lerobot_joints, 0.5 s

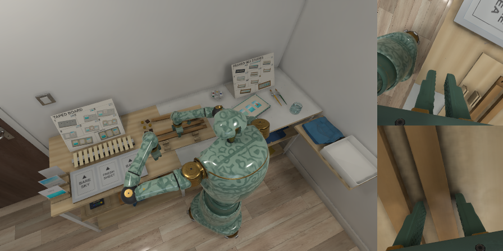R joints 79 -5 -88 56 103 -99 17, 520 53 23, -1 0 -100, -97 25 1, 42. L joints 90 79 -71 134 140 -123 9, 342 328 216, 0 0 -100, 100 2 0, 14. Torso joints 317. Base. Camera -263 477 1382, 48 -32 -82, -57 -82 -1
{"right_j1.pos": 78.9, "right_j2.pos": -5.2, "right_j3.pos": -87.7, "right_j4.pos": 55.5, "right_j5.pos": 102.9, "right_j6.pos": -99.5, "right_j7.pos": 16.7, "right_grip.pos": 38, "left_j1.pos": 90.4, "left_j2.pos": 79.2, "left_j3.pos": -71.0, "left_j4.pos": 134.0, "left_j5.pos": 139.8, "left_j6.pos": -123.5, "left_j7.pos": 9.4, "left_grip.pos": 13, "t1.pos": 317.0, "forward.pos": 0.0, "left.pos": 0.0, "turn_left.pos": 0.0}

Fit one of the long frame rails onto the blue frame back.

{"right_j1.pos": 79.3, "right_j2.pos": -4.9, "right_j3.pos": -87.6, "right_j4.pos": 56.2, "right_j5.pos": 103.6, "right_j6.pos": -100.1, "right_j7.pos": 17.3, "right_grip.pos": 0, "left_j1.pos": 90.4, "left_j2.pos": 79.1, "left_j3.pos": -71.0, "left_j4.pos": 134.0, "left_j5.pos": 139.8, "left_j6.pos": -123.5, "left_j7.pos": 9.4, "left_grip.pos": 13, "t1.pos": 316.9, "forward.pos": 0.0, "left.pos": 0.0, "turn_left.pos": 0.0}
